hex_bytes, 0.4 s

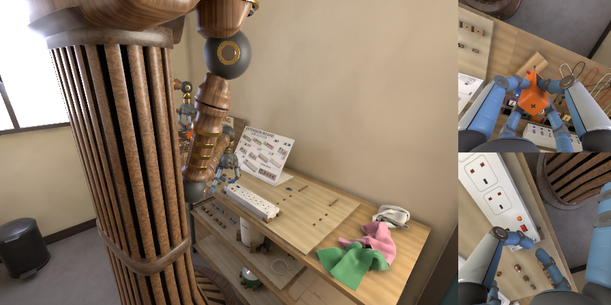R -13 596 1035, 0 100 -1, -86 0 50, 13, tips 0 -16 163, 146 0 158, 0 16 163, -146 0 157. L -287 408 1479, 0 100 0, -96 0 -27, 35, tips 0 25 178, 27 -1 178, 0 -30 179, -27 -1 178. Camera 677, 0 37 93, 100 0 0

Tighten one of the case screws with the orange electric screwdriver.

800800800800800800EF08008008008008008008008008008008008008007FC78C800800800E61800800800800800800800800800800800800
